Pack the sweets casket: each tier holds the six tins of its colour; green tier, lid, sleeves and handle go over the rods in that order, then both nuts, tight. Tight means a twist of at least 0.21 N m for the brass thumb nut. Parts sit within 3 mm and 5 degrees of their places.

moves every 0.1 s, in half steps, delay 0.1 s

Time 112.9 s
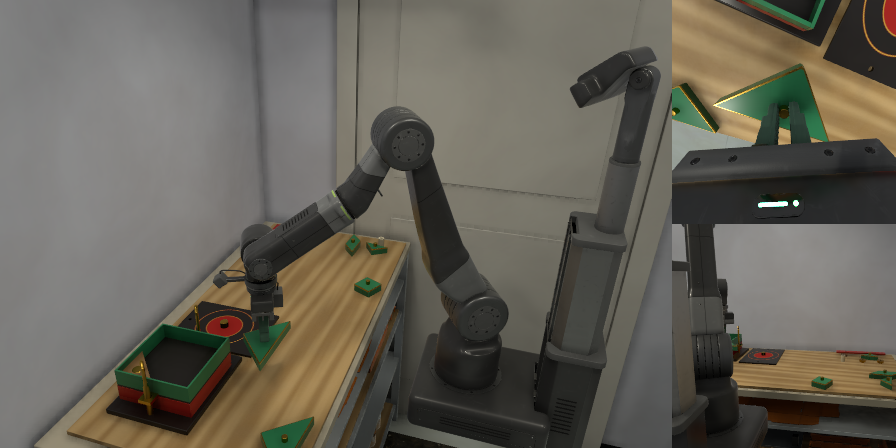C525 R458682501500600500487500599012e532569496

R400480466
R394508465500498500500
R398524468
R415532474500498502500
R439530481
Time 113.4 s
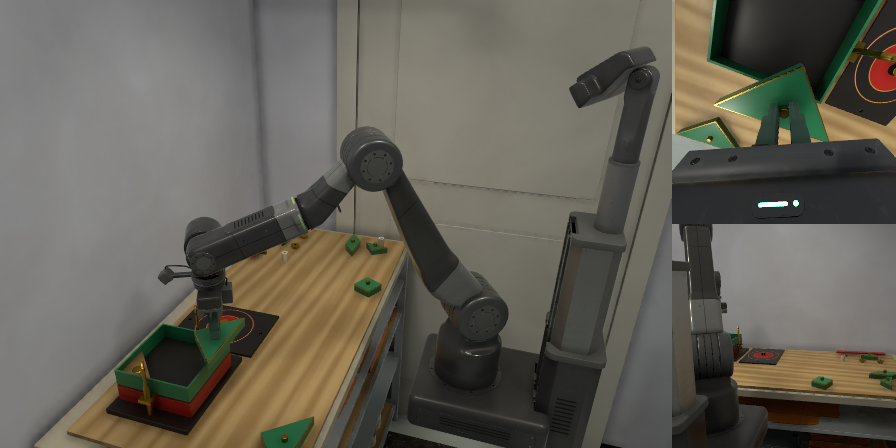C525 R431681492501600500485500599012e512582491

R470516490
R493504497
hold
hold
hold
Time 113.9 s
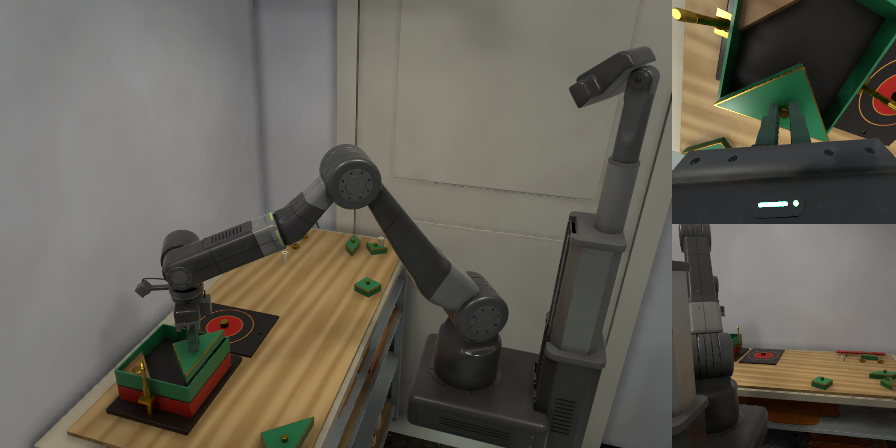C525 R425685489500600501485500599012e508585490

hold
hold
R505498503
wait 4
R500502502
R498506502
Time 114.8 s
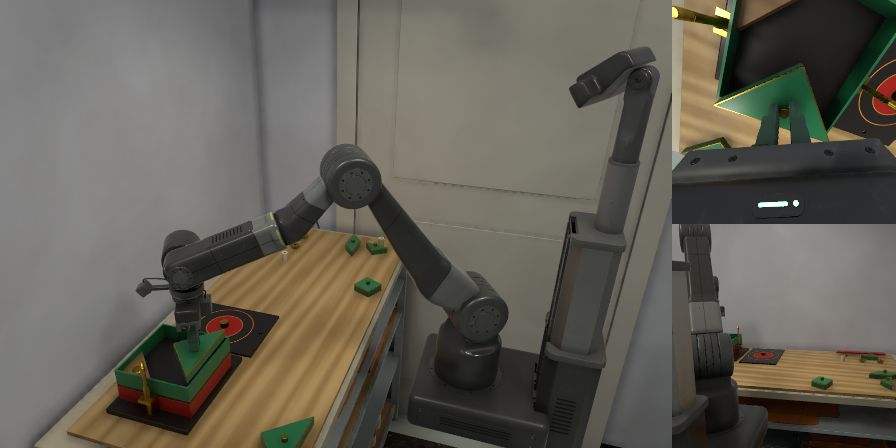C525 R425685490500600501485500599012e508585490

R500508502
R502508502
R502508502
R502508500
R504508499
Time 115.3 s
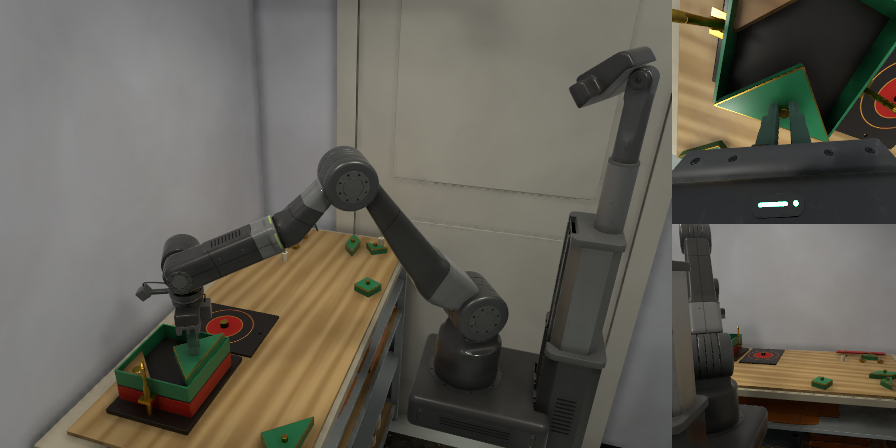C525 R425688490500600501485500599012e507586489

R504510501
R502510502
R502508502
R502508502
R504508501
